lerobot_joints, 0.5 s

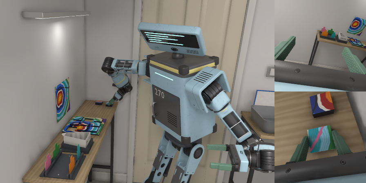R joints 99 52 134 104 -43 -79 38, 109 -711 26, 55 -39 -74, -58 -81 0, 54. L joints -24 27 68 111 128 -83 117, 230 506 258, 77 -63 -7, -63 -78 5, 110. Torso joints 508. Base. Camera 919 1077 782, -49 -82 -31, -87 50 5
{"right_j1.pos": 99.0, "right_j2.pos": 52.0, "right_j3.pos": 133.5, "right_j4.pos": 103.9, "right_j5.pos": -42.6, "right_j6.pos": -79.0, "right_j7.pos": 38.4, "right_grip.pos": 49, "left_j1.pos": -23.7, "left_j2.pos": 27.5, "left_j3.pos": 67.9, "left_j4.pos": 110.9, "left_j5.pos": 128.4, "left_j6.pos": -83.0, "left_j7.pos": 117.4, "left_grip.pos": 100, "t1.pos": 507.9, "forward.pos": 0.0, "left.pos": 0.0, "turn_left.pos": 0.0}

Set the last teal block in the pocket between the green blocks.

{"right_j1.pos": 104.2, "right_j2.pos": 47.2, "right_j3.pos": 125.8, "right_j4.pos": 110.4, "right_j5.pos": -43.5, "right_j6.pos": -82.3, "right_j7.pos": 40.6, "right_grip.pos": 40, "left_j1.pos": -23.7, "left_j2.pos": 27.5, "left_j3.pos": 67.9, "left_j4.pos": 110.8, "left_j5.pos": 128.3, "left_j6.pos": -83.0, "left_j7.pos": 117.3, "left_grip.pos": 100, "t1.pos": 507.9, "forward.pos": 0.0, "left.pos": 0.1, "turn_left.pos": 0.0}
